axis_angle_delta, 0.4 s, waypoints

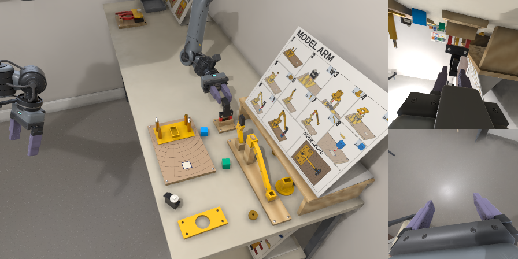R 224 -237 104, 27 -42 -87, -83 -55 0, 94. L 217 434 111, 100 0 1, 0 100 -1, 29. Base. Camera 971 68 793, -66 22 -71, 31 95 1

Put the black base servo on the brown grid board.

right position: 0.0 0.0 0.0
left position: -4.0 0.0 0.0; rotation: -0.43 0.88 0.19 0.2
base: 0.0 0.0 0.0
